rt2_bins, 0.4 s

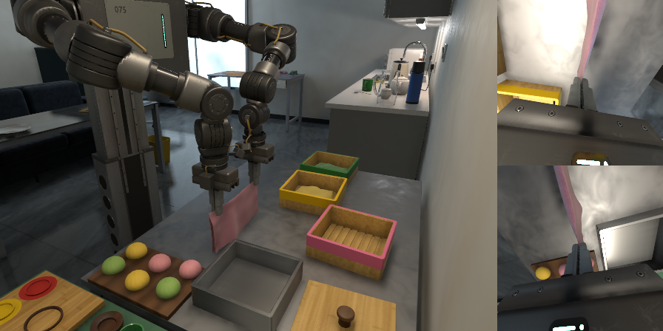R 536 -98 134, 0 0 -100, 98 20 0, 2. L 496 100 134, 0 0 -100, -98 -20 0, 2. Base. Camera 1072 -584 548, -61 70 -38, 75 66 -1

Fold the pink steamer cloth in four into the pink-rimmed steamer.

0 127 128 128 129 127 128 255 127 127 128 128 128 128 243 128 128 128
